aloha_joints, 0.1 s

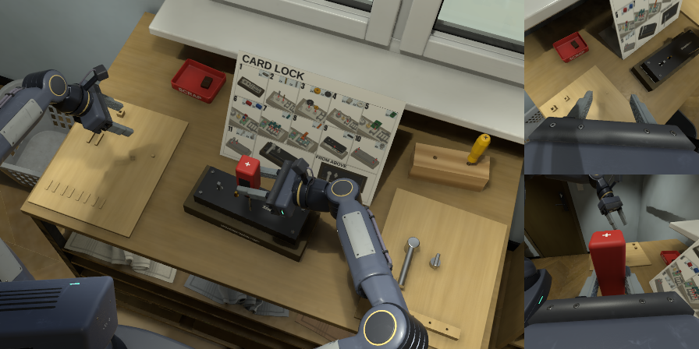R joints 36 42 52 90 24 55 -98, 510 -48 249, 3 95 -31, 100 -2 1, 42. L joints 34 23 29 81 -2 56 -58, 567 292 229, 40 -40 -82, -71 -70 0, 68. Torso joints 421. Base. Camera -81 -298 1413, 46 17 -87, 36 -93 1
[0.590, 0.403, 0.504, 1.410, -0.041, 0.976, -1.009, 0.62, 0.633, 0.736, 0.909, 1.578, 0.422, 0.964, -1.703, 0.38, 0.421, 0.000, 0.000, 0.000]

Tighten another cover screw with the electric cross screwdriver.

[0.590, 0.403, 0.503, 1.411, -0.042, 0.974, -1.008, 0.62, 0.762, 0.704, 0.925, 1.572, 0.431, 1.069, -1.745, 0.29, 0.422, 0.000, 0.000, 0.000]
